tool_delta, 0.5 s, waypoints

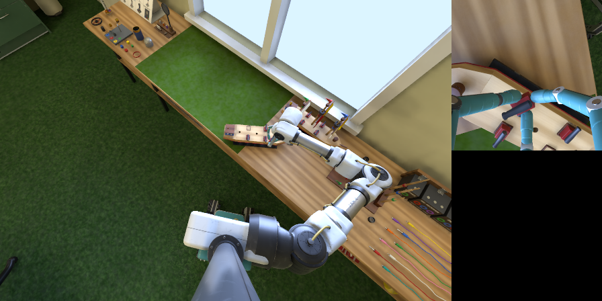R 249 1043 460, -8 99 8, -100 -8 2, 16, tips 0 -14 199, 11 6 199, -14 8 199. Base. Camera 1194, 0 93 36, 100 1 0

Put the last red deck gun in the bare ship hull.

R396606543498497456485t500503499i498500499m505494498 B500500500
